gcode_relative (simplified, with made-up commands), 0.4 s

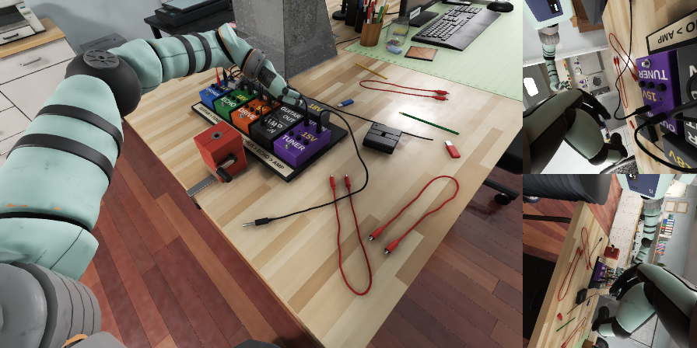R 442 -366 270, 73 23 -65, -30 95 0, 14, tips 14 21 90, 14 58 92, 5 37 62. L 671 221 155, 59 -55 -60, 68 73 0, 14, tips 14 -20 91, 14 -58 92, 5 -36 63. Base. Head 28 38. Camera 189 39 484, 53 36 -76, 45 -89 -11

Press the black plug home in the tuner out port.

T1 G91 G1 X0.0 Y0.0 Z0.0 A0.0 B0.0 C0.0 S13.7
T2 G91 G1 X3.8 Y0.1 Z-1.5 A-0.8 B-0.5 C-0.7 S13.9
